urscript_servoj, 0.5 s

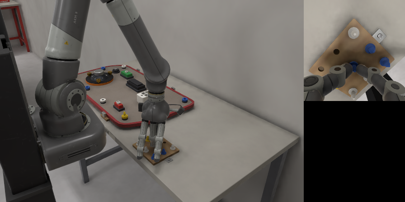R joints -28 15 -39 144 2 32 106, 352 -69 899, -7 -7 -99, -69 -72 10, 5, tips 0 -15 176, 30 114 166, 0 13 178, -30 114 166. Torso joints 762. Base. Camera -52 -757 1516, 43 76 -48, 86 -50 -2
servoj([-0.4899, 0.2659, -0.6790, 2.5121, 0.0334, 0.5616, 1.8567])
rq_move(246)
set_thumb([0.000, -0.015, 0.176])
set_index([0.030, 0.114, 0.166])
set_middle([0.000, 0.013, 0.178])
set_ring([-0.030, 0.114, 0.166])
set_torso([0.762])
set_base([0.000, 0.000, 0.0000])

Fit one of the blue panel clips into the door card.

servoj([-0.6206, 0.2616, -0.7128, 2.3850, -0.0324, 0.7294, 1.9362])
rq_move(255)
set_thumb([0.000, -0.005, 0.172])
set_index([0.030, 0.100, 0.175])
set_middle([0.000, -0.003, 0.172])
set_ring([-0.030, 0.098, 0.175])
set_base([0.000, 0.000, -0.0001])
